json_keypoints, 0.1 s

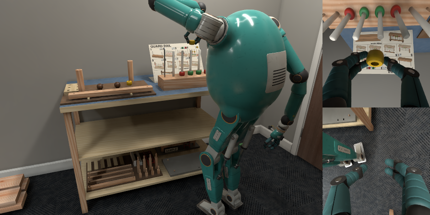R -99 -324 413, 30 13 -94, -24 -95 -21, 39, tips 0 -29 145, 12 28 147, -12 28 147. L 408 -52 1102, 49 -24 -84, 45 89 0, 30, tips 0 23 145, 12 -26 147, -12 -24 146. Base. Camera -697 1055 1237, 74 -56 -37, -61 -79 -1
{"right": {"points": [-135.0, -339.7, 526.7, -91.5, -295.9, 419.5, -106.0, -352.2, 407.1], "thumb": [0.0, -28.8, 145.5], "index": [11.5, 27.7, 146.7], "middle": [-11.5, 27.7, 146.7]}, "left": {"points": [349.3, -22.8, 1202.4, 419.5, -29.6, 1102.1, 396.9, -74.7, 1102.1], "thumb": [0.0, 22.7, 145.0], "index": [11.5, -26.1, 147.0], "middle": [-11.5, -23.6, 146.2]}, "base": [0.0, 0.0, 0.000]}

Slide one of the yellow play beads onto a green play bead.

{"right": {"points": [-135.4, -339.7, 526.6, -91.9, -295.8, 419.5, -106.4, -352.3, 407.1], "thumb": [0.0, -28.5, 145.2], "index": [11.5, 28.0, 146.2], "middle": [-11.5, 28.0, 146.2]}, "left": {"points": [320.1, -55.9, 1203.9, 386.5, -68.2, 1103.1, 370.9, -100.1, 1103.0], "thumb": [0.0, 15.2, 142.7], "index": [11.5, -18.6, 145.1], "middle": [-11.5, -17.2, 144.6]}, "base": [0.1, 0.2, 0.000]}
